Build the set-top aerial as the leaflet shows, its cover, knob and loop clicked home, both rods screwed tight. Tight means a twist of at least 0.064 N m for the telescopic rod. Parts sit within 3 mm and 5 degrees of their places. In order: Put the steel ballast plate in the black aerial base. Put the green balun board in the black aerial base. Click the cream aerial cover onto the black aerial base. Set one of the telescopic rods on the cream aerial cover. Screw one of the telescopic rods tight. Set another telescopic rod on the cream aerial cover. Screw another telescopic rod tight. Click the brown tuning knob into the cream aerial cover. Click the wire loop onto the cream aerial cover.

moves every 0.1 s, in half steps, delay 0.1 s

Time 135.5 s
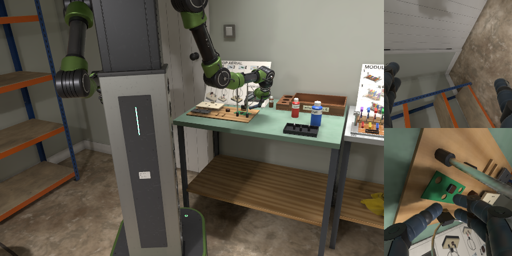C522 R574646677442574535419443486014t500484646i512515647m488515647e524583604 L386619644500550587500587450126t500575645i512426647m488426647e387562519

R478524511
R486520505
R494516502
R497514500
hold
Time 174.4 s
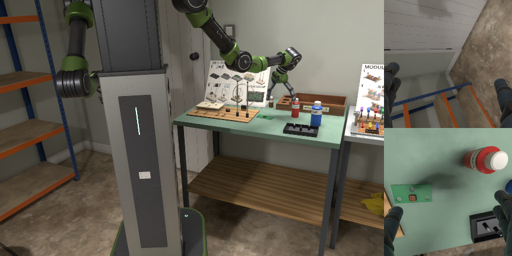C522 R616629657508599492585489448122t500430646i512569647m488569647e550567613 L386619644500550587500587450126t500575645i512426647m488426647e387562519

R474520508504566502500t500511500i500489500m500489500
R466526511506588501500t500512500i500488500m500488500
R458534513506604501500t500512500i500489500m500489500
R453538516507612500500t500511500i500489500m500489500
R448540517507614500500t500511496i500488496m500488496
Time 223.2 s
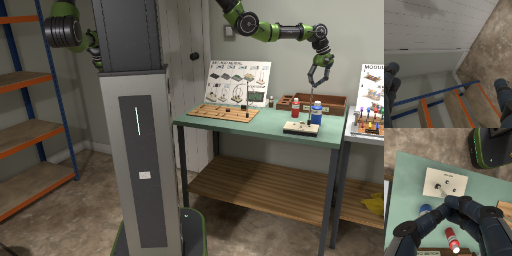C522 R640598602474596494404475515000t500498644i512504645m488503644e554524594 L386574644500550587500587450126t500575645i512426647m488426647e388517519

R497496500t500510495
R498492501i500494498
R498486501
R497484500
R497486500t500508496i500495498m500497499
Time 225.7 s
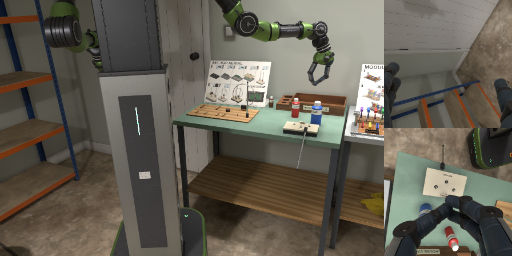C522 R640595602474596494404475515000t500497644i512505646m488505646e553524594 L386574644500550587500587450126t500575645i512426647m488426647e388517519

R496498501499500498500
R496498501497500495500t500500499
R494498502495500493500i500499499
R492498503494500492500
R492498503494500492500
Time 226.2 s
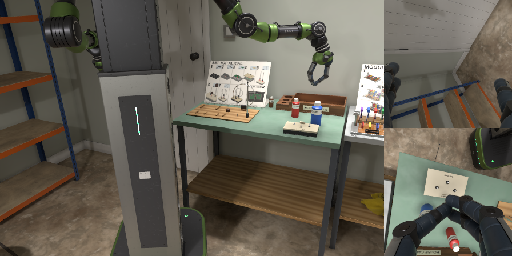C522 R640595602476597492404478516000t500497644i512505646m488506646e552525594 L386574644500550587500587450126t500575645i512426647m488426647e388517519

R491500501494500492500
R491500501494500492500t500501500m500499500
R494500502495500493500
R494500502497500495500
hold
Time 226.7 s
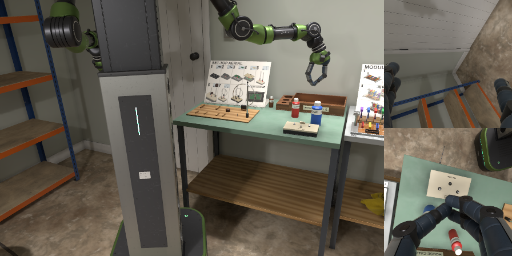C522 R639596603482598488403484517000t500497644i512505646m488505646e548528595 L386574644500550587500587450126t500575645i512426647m488426647e387517519

hold
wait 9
R497498500499500498500
R497498500496500498500
R497498500493500497500
R498498501490500497500
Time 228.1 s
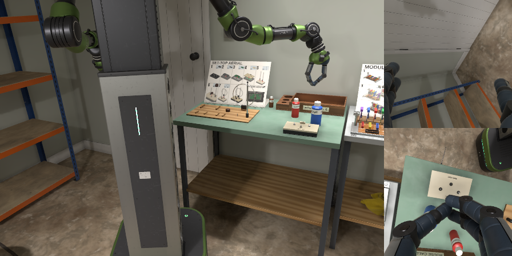C522 R639596603483598487403485517000t500497644i512505646m488505646e547528595 L386574644500550587500587450126t500575645i512426647m488426647e387517519

R497496502487500495500
R497496502487500495500
R496496501485500493500
R497498500487500495500
R497498500489500495500
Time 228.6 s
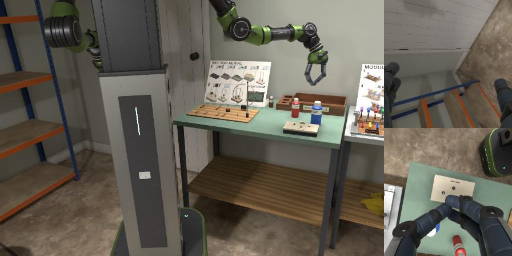C522 R639595603486597479402490518000t500497644i512505646m488505646e546529597 L386574644500550587500587450126t500575645i512426647m488426647e387517519

R497498500493500497500
hold
Ri500499500
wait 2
Rt500497501i500503501m500503501
Rt500483506i500517505m500519506
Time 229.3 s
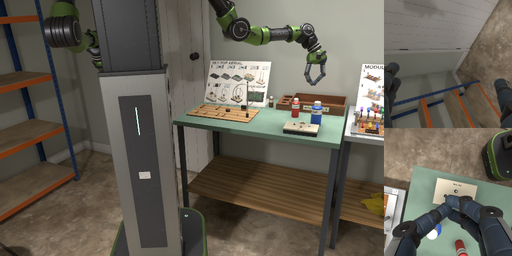C522 R638595603488596474402492518000t500497644i512505646m488505646e545529598 L386574644500550587500587450126t500575645i512426647m488426647e387517519

Rt500460508i500543507m500544506
Rt500440503i500552504m500552503
Rt500447497i500552496m500550496
Rt500466494i500532494
Rt500483494i500519494m500518494
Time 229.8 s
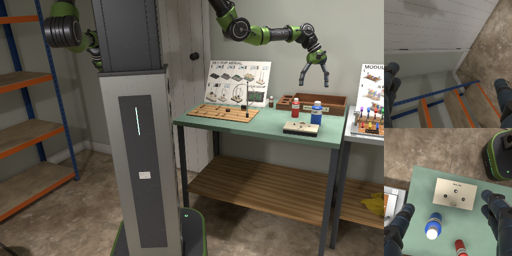C522 R638595603488596474402492518108t500436650i512562651m488562651e545529598 L386574644500550587500587450126t500575645i512426647m488426647e387517519

Ri500508497m500508497
hold
R495502496t500507500i500493500m500493500
R489506488502502499500t500512500i500489500m500488500
R480518472503506498500t500512500i500489500m500489500
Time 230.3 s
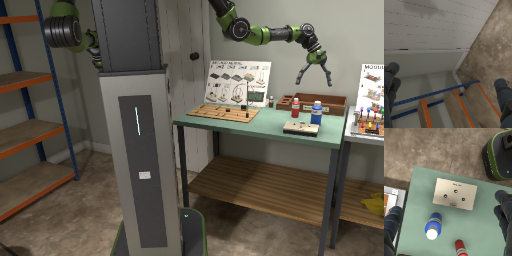C522 R638596602488596474402492518123t500429646i512569647m488569647e545529598 L386574644500550587500587450126t500575645i512426647m488426647e387517519

R468532451508512497500t500511499i500490499m500490499
R456546431511516495500t500511499i500490499m500489499
R443558416513520494500t500511500i500490500m500489500
R436564406514520492500t500512500i500488500m500488500
R434568402514520492500t500513495i500488497m500487496
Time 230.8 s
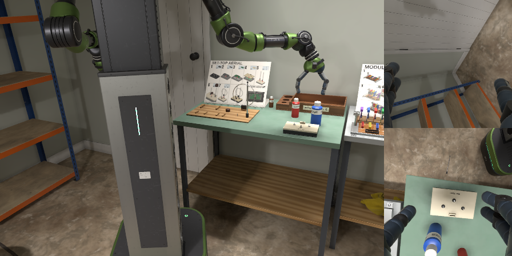C522 R630604591488598481404494528088t500447645i512553647m488552647e537534592 L386574644500550587500587450126t500575645i512426647m488426647e387517519

R432570401514520492500t500512492i500489494m500488493
R434570402511520492500t500514485i500487487m500487486
R434570402511520492500t500512488i500488486m500488487
R432570401511520492500t500511492i500489490m500490491
R435566404513520491500t500510497i500490495m500490496
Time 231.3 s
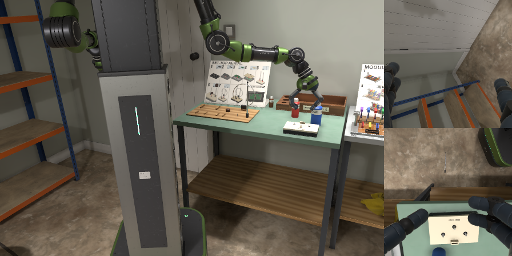C522 R617619571492599492409496541046t500468631i512532633m488531632e523540584 L386574644500550587500587450126t500575645i512426647m488426647e387517519

R439560413510520490500t500511499i500490499m500489499
R450548430509518491500t500505500i500493500m500495500
R464534449505512494500t500505500i500495500m500495500
R479520471504508495500t500501500i500499500m500499500
R488510486t500503498i500498499m500498499
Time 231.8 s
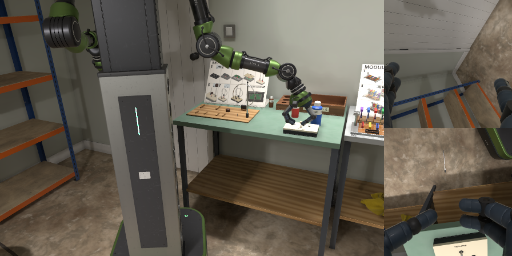C522 R606630555497600501414497551025t500479630i512521631m488521631e515542581 L386574643500550587500587450126t500575645i512426647m488426647e387517519

Rt500502500i500497500m500497500
Rt500503499i500498499m500498499
Rt500505498i500496499m500496499
Rt500501500i500499500m500499500
Rt500498501m500500501
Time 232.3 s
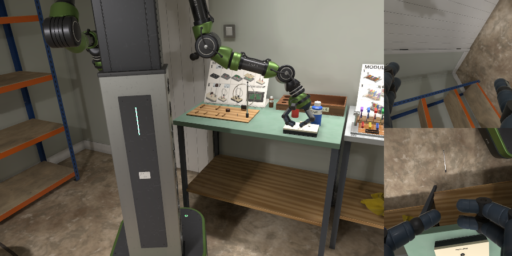C522 R606631554498600501415498552017t500483628i512518630m488518630e514542580 L386574644500550587500587450126t500575645i512426647m488426647e387517519

R498502501t500497502 L498504501
R498508501e500510500 L498510501e500510500
R498516501e500520500 L498518501e500520500
R500526500e500530500 L498526501e500530500
R500534500e500538500 L498534501e500536500
R498542501e500544500 L497542500e500544500
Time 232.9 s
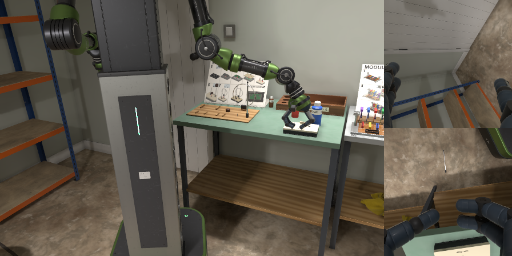C522 R606633554498600501415498552020t500481630i512518630m488518631e514545580 L386577644500550587500587450126t500575645i512426647m488426647e387520519

R498548501e500550500 L497550500e500550500
R498556501e502552499 L497558500e500554500
R498564501e506552498 L498566501e498556501
R500562500e506552498 L498564501e500554503
R500556500e502552499 L498558501e498554501
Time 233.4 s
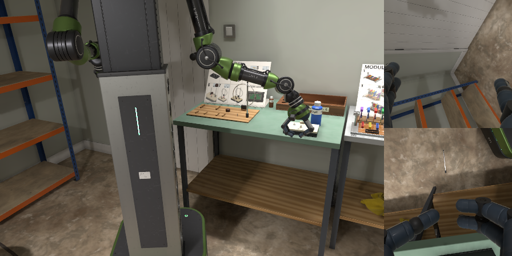C522 R606644554498600501415498552020t500481630i512518630m488518631e514555580 L386587643500550587500587450126t500575645i512426647m488426647e387530519

R498552501e500554500 L498554501e500554500
R497550500e498554501 L498552501e500554500
R497552500e500554500 L498552501e500554500
R498552501e500554500 L498554501e500554500
R498554501e502554499 L498556501e500554500
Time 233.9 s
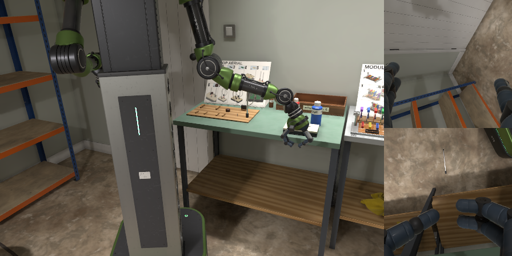C522 R606656554498600501415498552020t500481630i512518630m488518631e514566580 L386599644500550587500587450126t500575645i512426647m488426647e387541519

R498552501e500554500 L500554500e500554500
R500554500e500554500 L499554498e500554500
R500552500e500556500 L497554500e500554500
R500554500e500556500 L497556500e500556500
R498552501e500556500 L498554501e500556500
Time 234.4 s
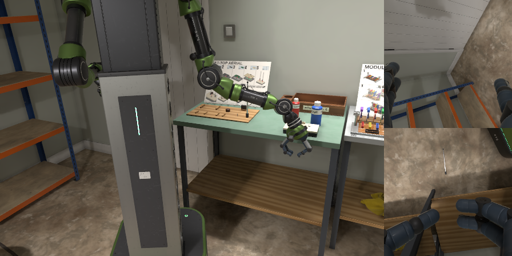C522 R606668554498600501415498552020t500481630i512518630m488518631e515577580 L386611643500550587500587450126t500575645i512426647m488426647e387553519

R498552501e498556501 L498554501e500554500
R498554501e500554500 L498556501e500554500
R498554501e500554500 L498556501e500554500
R497552500e500554500 L498554501e500554500
R499550498e500554500 L498552501e500554500
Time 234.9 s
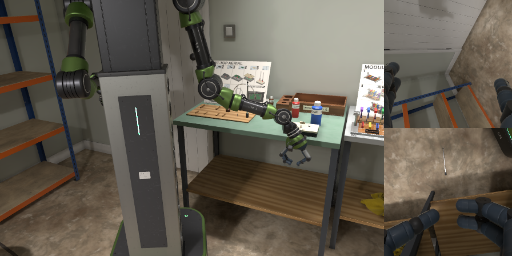C522 R606679554498600501415498552020t500481630i512518630m488518631e515588580 L386622644500550587500587450126t500575645i512426647m488426647e387564519

R499552498e500554500 L498554501e500554500
R500552500e500554500 L500554500e500554500
R498552501e500554500 L500554500e499554498
R498552501e500554500 L500554500e500554500
R498552501e500554500 L497552500e500554500
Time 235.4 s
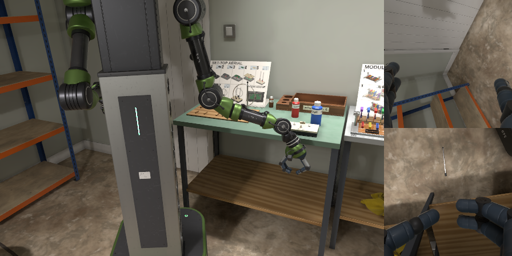C522 R606690554498600501415498552020t500481630i512518630m488518631e514600580 L386633644500550587500587450126t500575645i512426647m488426647e387575519

R498554501e500554500 L497554500e500554500
R500554500e500554500 L498556501e500554500
R500554500e500554500 L498556501e500554500
R500552500e500554500 L498556501e500554500
R498550501e500554500 L498552501e500554500
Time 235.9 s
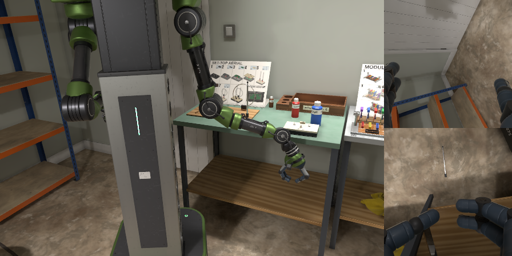C522 R606702554498600501415498552020t500481630i512518630m488518631e515611580 L386645644500550587500587450126t500575645i512426647m488426647e387587519

R498550501e498554501 L500552500e500552500
R498550501e500554500 L500552500e500552500
R500552500e500554500 L500552500e500552500
R500552500e500554500 L498554501e500554500
R500554500e500554500 L498554501e500554500
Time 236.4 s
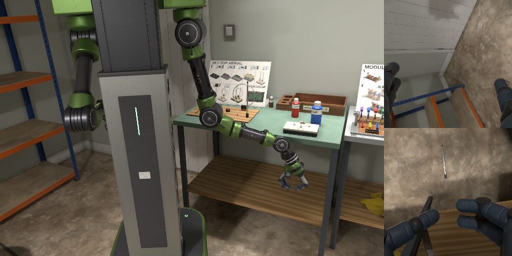C522 R606712554498600501415498552020t500481630i512518630m488518631e514622580 L386656644500550587500587450126t500575645i512426647m488426647e387598519

R498552501e500554500 L497554500e500554500
R498550501e498554501 L497552500e502552499
R498546501e497554500 L497548500e502552499
R499540498e496554501 L500542500e500552497
R499532498e496544501 L500534500e499542498
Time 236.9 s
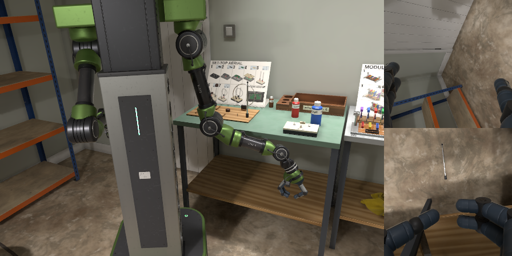C522 R606723554498600501415498552020t500481630i512518630m488518631e514633580 L385667644500550587500587450126t500575645i512426647m488426647e387609519

R500522500e497532500 L500524500e499530498
R498514501e500516500 L498514501
L498508501
hold
R500500500
